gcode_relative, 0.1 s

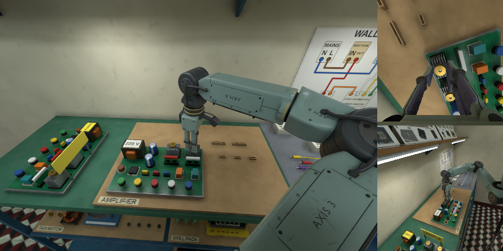R 661 18 88, 0 -1 -100, -95 32 0, 30. Base. Head 4 38. Camera 242 6 504, 79 5 -62, 7 -100 0

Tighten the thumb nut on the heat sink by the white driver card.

G91 G1 X-0.2 Y0.1 Z0.4 A0.0 B0.0 C0.0 S33.1
